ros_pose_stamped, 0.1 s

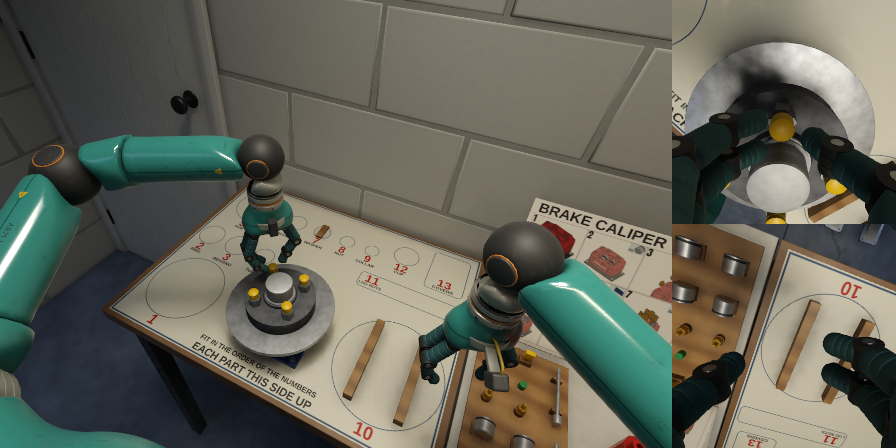R 420 -265 212, -1 0 -100, -37 93 0, 52, tips 0 -35 146, 12 34 146, -12 34 147. L 518 108 159, 0 0 -100, 74 -68 0, 22, tips 0 20 145, 12 -19 147, -12 -19 147. Base. Camera 113 -192 710, 68 28 -67, 42 -91 5
right_pose: {position: {x: 0.4204, y: -0.2651, z: 0.2119}, orientation: {x: 0.189, y: -0.982, z: -0.001, w: 0.003}}
right_gripper: {position: 0.0522}
right_thumb: {thumb_x: 0.0000, thumb_y: -0.0355, thumb_z: 0.1459}
right_index: {index_x: 0.0115, index_y: 0.0341, index_z: 0.1464}
right_middle: {middle_x: -0.0115, middle_y: 0.0336, middle_z: 0.1466}
left_pose: {position: {x: 0.5183, y: 0.1075, z: 0.1589}, orientation: {x: 0.915, y: 0.402, z: 0.000, w: 0.002}}
left_gripper: {position: 0.0220}
left_thumb: {thumb_x: 0.0000, thumb_y: 0.0202, thumb_z: 0.1453}
left_index: {index_x: 0.0115, index_y: -0.0189, index_z: 0.1466}
left_middle: {middle_x: -0.0115, middle_y: -0.0189, middle_z: 0.1469}
base: {forward: 0.0000, left: 0.0000, turn_left: 0.000}

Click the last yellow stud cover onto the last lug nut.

right_pose: {position: {x: 0.4204, y: -0.2650, z: 0.2119}, orientation: {x: 0.189, y: -0.982, z: -0.001, w: 0.004}}
right_gripper: {position: 0.0525}
right_thumb: {thumb_x: 0.0000, thumb_y: -0.0355, thumb_z: 0.1458}
right_index: {index_x: 0.0115, index_y: 0.0349, index_z: 0.1463}
right_middle: {middle_x: -0.0115, middle_y: 0.0339, middle_z: 0.1466}
left_pose: {position: {x: 0.5182, y: 0.1061, z: 0.1544}, orientation: {x: 0.915, y: 0.402, z: 0.000, w: 0.002}}
left_gripper: {position: 0.0235}
left_thumb: {thumb_x: 0.0000, thumb_y: 0.0210, thumb_z: 0.1458}
left_index: {index_x: 0.0115, index_y: -0.0196, index_z: 0.1468}
left_middle: {middle_x: -0.0115, middle_y: -0.0196, middle_z: 0.1471}
